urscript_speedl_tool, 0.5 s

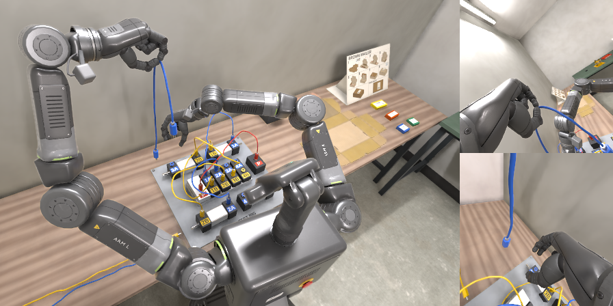R -127 728 662, -13 96 -26, -88 1 48, 43, tips 15 18 125, 24 76 125, 6 76 126, -10 40 66, -22 39 60. L -122 351 559, 53 75 39, -60 66 -45, 0, tips 17 -38 107, 19 -52 109, 7 -45 63, -10 -43 56, -22 -42 51. Base. Camera 1863, 7 76 64, 100 -10 0

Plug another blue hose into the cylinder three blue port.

speedl(in_tool([0.118, -0.012, 0.036, 0.02, -0.08, 0.00]), a=5) # right
rq_move(144) # right
set_thumb([0.000, 0.000, 0.000]) # right
set_index([0.000, 0.000, 0.000]) # right
set_middle([0.000, 0.000, 0.000]) # right
set_ring([0.000, 0.000, 0.000]) # right
set_little([0.000, 0.000, 0.000]) # right
speedl(in_tool([0.001, 0.001, -0.001, 0.00, 0.00, 0.00]), a=5) # left
rq_move(255) # left
set_thumb([0.000, 0.000, 0.000]) # left
set_index([0.000, 0.000, 0.000]) # left
set_middle([0.000, 0.000, 0.000]) # left
set_ring([0.000, 0.000, 0.000]) # left
set_little([0.000, 0.000, 0.000]) # left
set_base([0.000, 0.000, 0.000])
